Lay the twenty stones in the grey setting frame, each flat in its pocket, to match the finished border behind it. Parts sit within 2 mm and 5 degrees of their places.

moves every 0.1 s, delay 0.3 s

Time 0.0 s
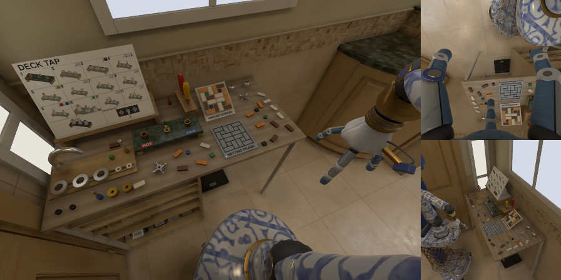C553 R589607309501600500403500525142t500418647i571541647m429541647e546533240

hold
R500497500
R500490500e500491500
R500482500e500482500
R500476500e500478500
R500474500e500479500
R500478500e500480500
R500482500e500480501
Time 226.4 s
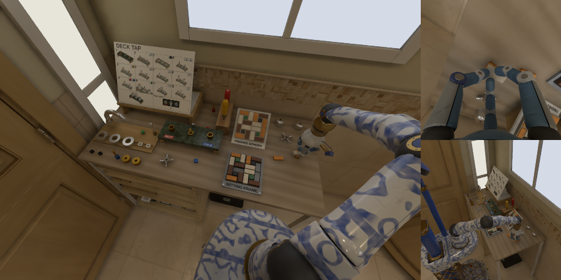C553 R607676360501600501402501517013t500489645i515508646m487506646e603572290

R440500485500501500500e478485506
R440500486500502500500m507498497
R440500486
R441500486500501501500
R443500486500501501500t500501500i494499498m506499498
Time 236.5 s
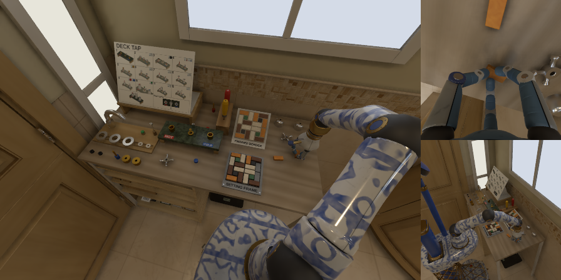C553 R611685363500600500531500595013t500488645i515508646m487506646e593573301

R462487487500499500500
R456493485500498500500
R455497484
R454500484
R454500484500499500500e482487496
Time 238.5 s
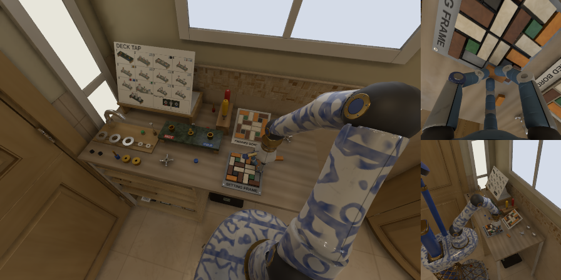C553 R557680345500600501524499597013t500488645i515507646m487506646e567552297

R501506500
hold
Rt500502499
R500503499
hold
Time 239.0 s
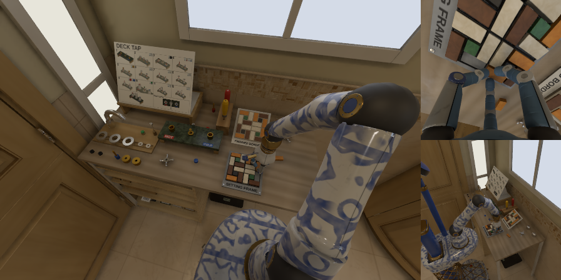C553 R558683345500600500523500597013t500488645i515507645m486506646e567554300

Rm507499497
Rt500498500i498500499m503501498
R500502499t500491501i504504501m497505500
Rt500486502i508506502m492507501
Rt500486502i509507503m491508501
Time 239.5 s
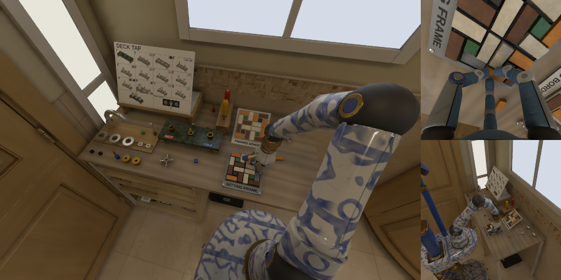C553 R558683345500600500524500597013t500488645i514507645m486505646e567554300

Rt500493501i510507503m493504501
Rt500498500i510508503m497502500
Ri511508504
Ri511508504
R500501501i511507504
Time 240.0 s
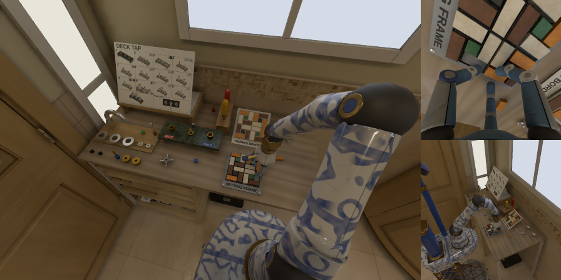C553 R558683345500600500524500597032t500473647i517509644m478513647e567554300

R500499501i511507504
R501496501i511507504
R503494502i509506503
R508494504500494500500i502502501
R513495507500487500500i495497499
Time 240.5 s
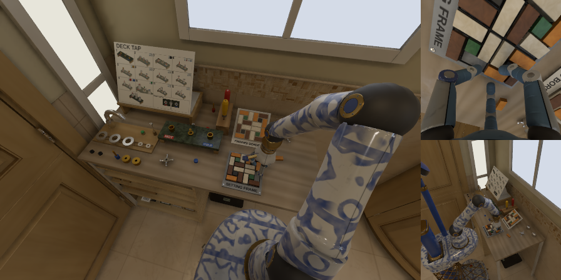C553 R558683345500600500524500597037t500473647i523513646m477513647e567554299

R515496508500479500500i493495498
R516498508500474500500
R516498508500470500500i496497499
R516499508500470500500
R516499508500470500500
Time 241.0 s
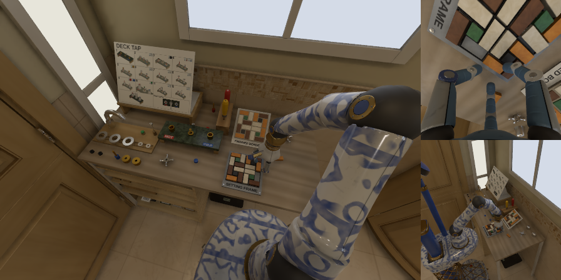C553 R563680347500600500506500600040t500473647i527516648m477513647e571554297

R515500508500470500500e520510498
R515500508500470500500e520511497
R516500508500470500500
R516500507500471500500
R516500508500470500500
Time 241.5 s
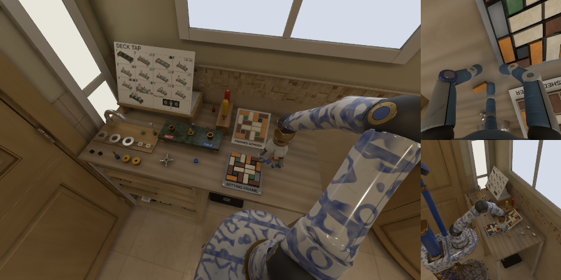C553 R571680351500600499453501588037t500473647i523513647m477513647e581558297

R516500508500470500500
R516500508500470500500
R515500508500470500500
R515500508500471501500
R515501507500477500500
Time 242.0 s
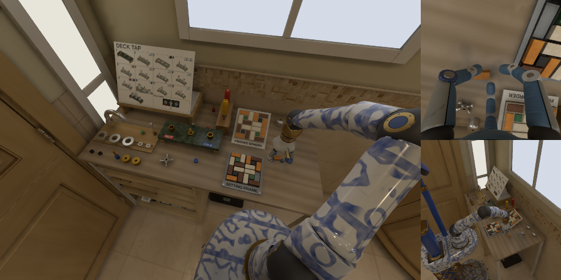C553 R580679356501600499414501550037t500473647i523513647m477513647e590564295

R513502506501483500500
R508502503501491500500
hold
hold
hold
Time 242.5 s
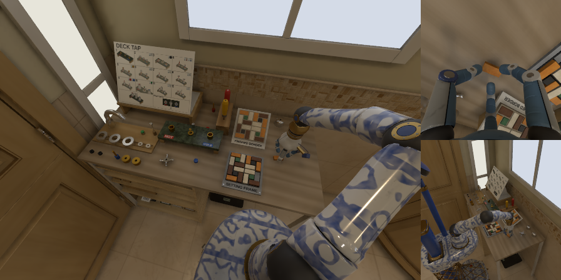C553 R588680359501600499400501507037t500473647i523513647m477513647e597570295

R499506502500499500500t500505500i496497500m505497500
R499512503500498500500
R499512503t500505500i495497500e505510504
R500509500t500505500i495498500m505497500e504507502
R500505499t500505500i495498500m505497500
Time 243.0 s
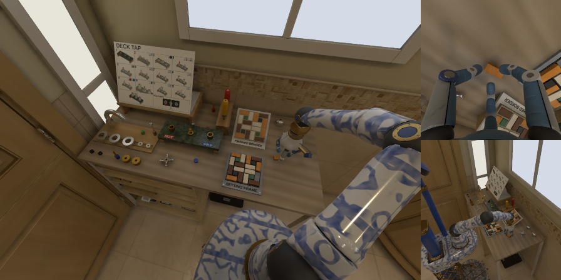C553 R588681360500600500400500503035t500474647i522513647m478513647e598571295

Rt500505500i495497500m505497500
Rt500505500i495497500m505497500
Rt500500499i500500499m505497500
Rt500503499i496497498m504498498
Rt500507497i490495495m509495495
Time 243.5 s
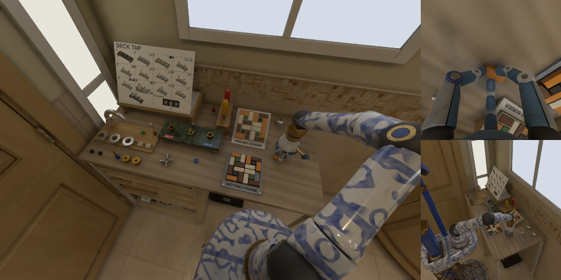C553 R588685360500600500400501502019t500482647i516509647m485509647e599574297

Ri490495496
hold
R500497500
R500491499500501500500
R496485497501506500500t500503499i492496497m507497497
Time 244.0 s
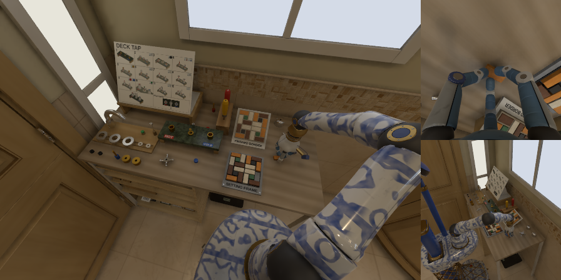C553 R588685361500600500400500502014t500487646i515508647m487506647e599574297

R492482493501513500500t500502499i493497497m506498497
R486484489500521500500
R483488486500527500500t500503499
R481493485500529500500i492497497m507497497
R481496484500530501500t500504498i491497496m508497496
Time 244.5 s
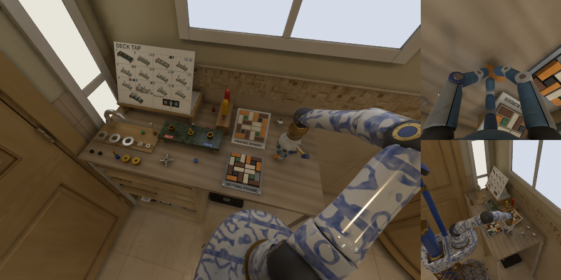C553 R586680359501600501401501511014t500487646i515506647m487506647e597569294

R480498483500530501500
R481499483499530500500
R481499483499530500500
R480499484500530500500e483487497
R480500483500530501500e483488497
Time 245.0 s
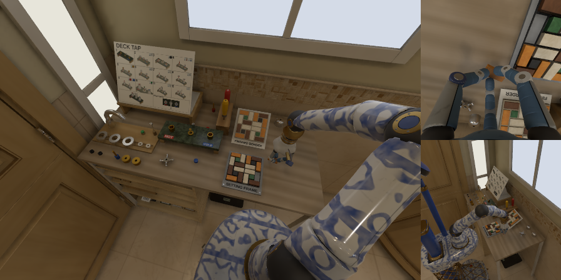C553 R576676351500600501420500560012t500489645i514506647m486505647e587558292

R481500483500530501500e481489498
R481500484500530500500
R480501484500530500500
R480502484500530501500
R481503484500529501500
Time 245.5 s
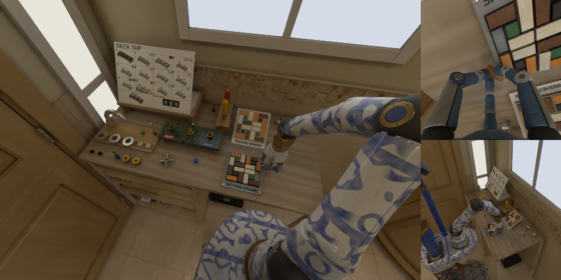C553 R566676342500600501464499593011t500489645i514506647m486505647e576551290

R485505487500524500500
R490506491500517500500
R495504495499509500500
hold
hold
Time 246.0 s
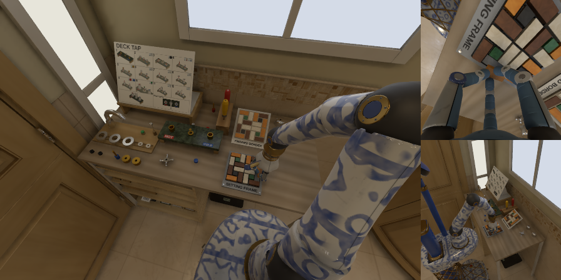C553 R556678334501600502516498599011t500489644i514506647m486505647e565547290

hold
R500500499503500501500
R500500498505500502500
R500500497506500502500
R500501498506500502500
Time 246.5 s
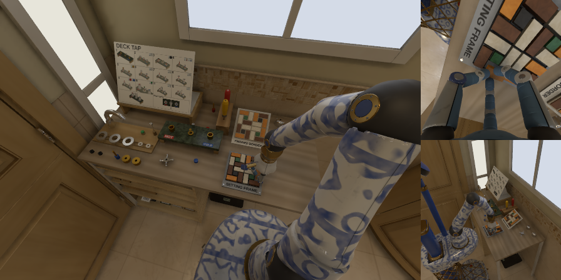C553 R555679333500600501523499597011t500489644i514506647m486505647e564547291

R500503499
R500506499
R500507500
R500507500
R501506500
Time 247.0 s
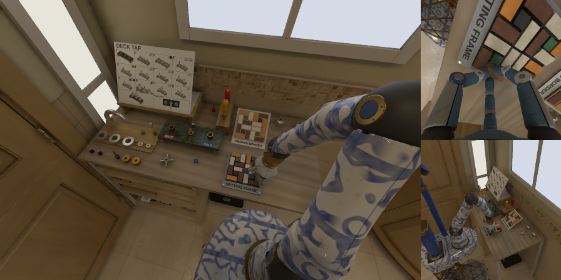C553 R554680332497599510524491597011t500489644i514506647m486505647e564545289

R501506500
Rt500501500
hold
hold
Rt500499500i493499497m507499497
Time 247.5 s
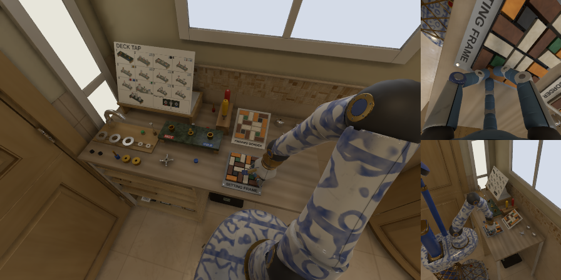C553 R555683332497599510524491597011t500489644i514505646m486505647e563547292

Rt500494501i499502499m501503499
Rt500487502i507506500m494507500
Rt500485502i509508500m491508500
Rt500484503i510508501m491507501
Rt500483504i510508502
Rt500482504i508506501m498502500
Rt500481505i505503501
R499501497t500480506i502501501
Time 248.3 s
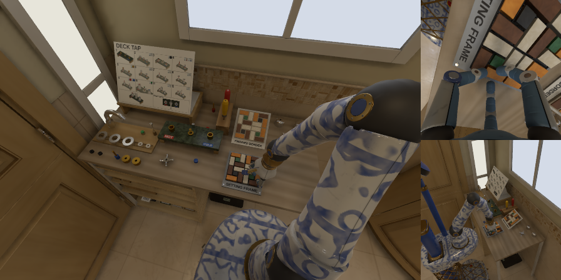C553 R555683332497599510524491597026t500484643i519511645m479512646e563547292

R499500498t500481506i498498500
R499499499t500483505i497498500
R498496500t500484505i497498500
R494494507499500499500
R488494518497500498500t500495502
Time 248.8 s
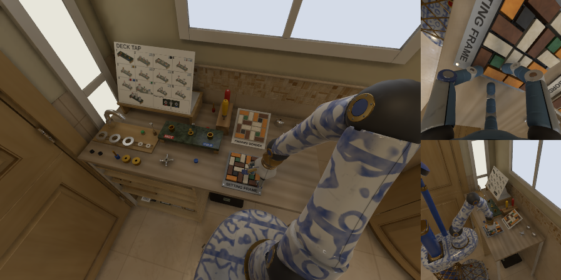C553 R555682333498599510524491597039t500475645i526516647m477514647e563547292

R481495527494500496500t500509498
R478496533491500493500t500513497
R476497534490500492500t500511497e485520531
R477498533489501492500t500506499
R481499528491501493500
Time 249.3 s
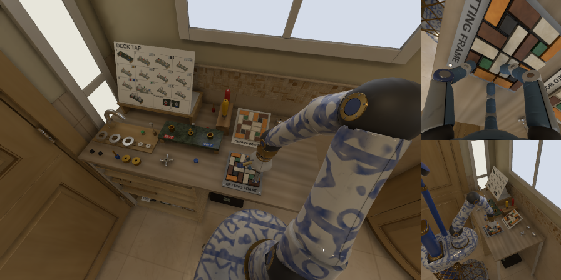C553 R550680339501600505523495597045t500462649i523514647m477514647e560548295

R486499520493500494500t500501500
R492502511496500496500
R497507505
R500509501500500500500
R501506499
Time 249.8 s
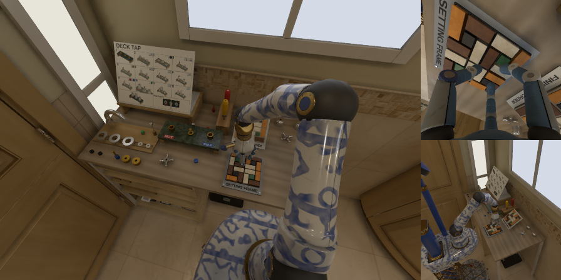C553 R539679355515598486524510596038t500473647i523514647m477514647e552561311

R502503499
R505503498
R507502498
R508502498
R507502498i502502501
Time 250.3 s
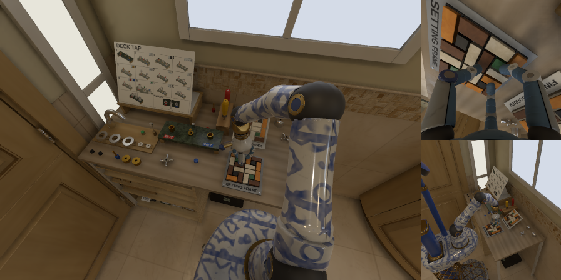C553 R539681355515598485525511596037t500473647i522513646m477514647e551562312

R506501498
Ri503503502
R502501499
hold
R501498500i502504502
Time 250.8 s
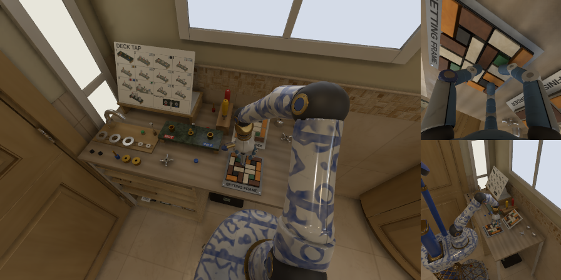C553 R542681355515598486525510596037t500473647i523512646m477514647e553561311

R500494500
R500490500i501503501
R500486499i499499499
R500485500
R500488500
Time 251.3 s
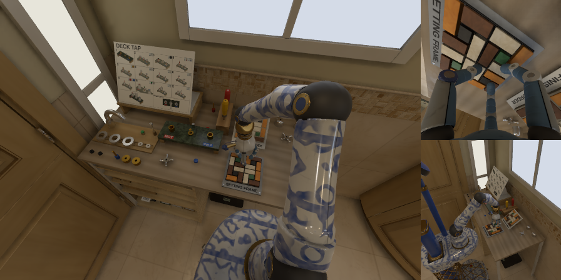C553 R542680354515598485525511596039t500473647i524515648m477514647e553561311

hold
hold
hold
R497498498t500494500i505502500m495502500
R492496496t500493500i506503500m494503500
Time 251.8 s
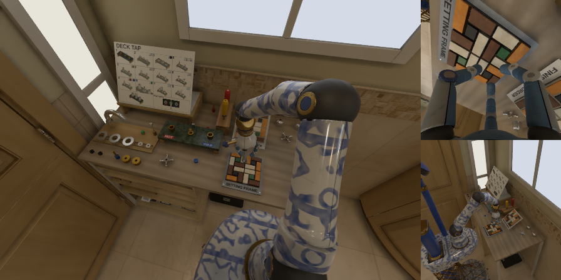C553 R542674354515598485525511596038t500473647i523514647m477514647e553558308

R483492491
R475489487m497502500
R470486485
R467486483501500501500
R467485482505501505500
R468485481509501510500
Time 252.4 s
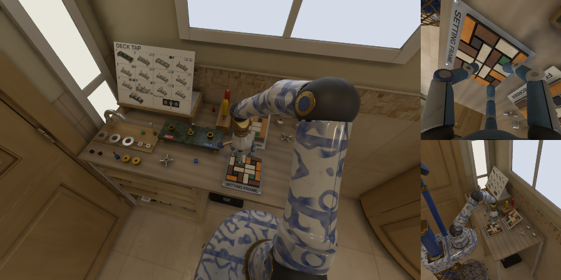C553 R536671351515598486525510596051t500467647i529517647m471516647e550555305

R472486483510500511500
R477489487507500509500
R486494493504500505500
hold
hold
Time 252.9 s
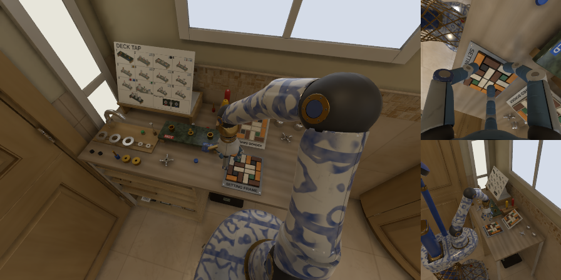C553 R518664343505600497524502597051t500466647i529517647m471517647e546546294

R500500500
hold
hold
hold
hold
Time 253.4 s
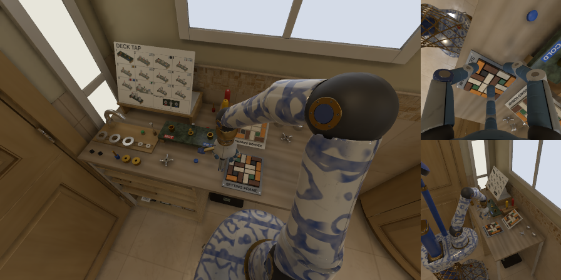C553 R515662341500600500524500597051t500466647i529517647m471517647e545544290

hold
hold
hold
hold
hold
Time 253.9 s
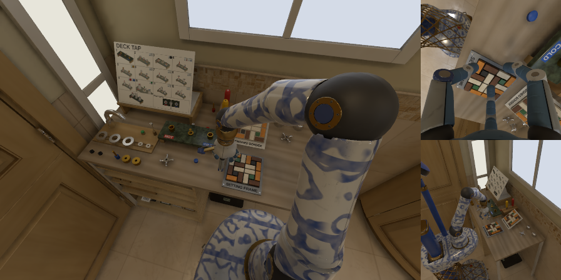C553 R515662341500600500524500597051t500466647i529517647m471517647e545544290

hold
hold
hold
hold
hold
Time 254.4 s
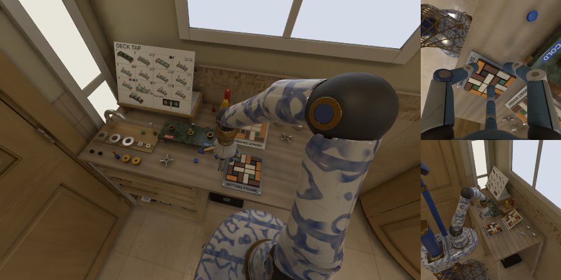C553 R515662341500600500524500597051t500466647i529517647m471517647e545544290

done
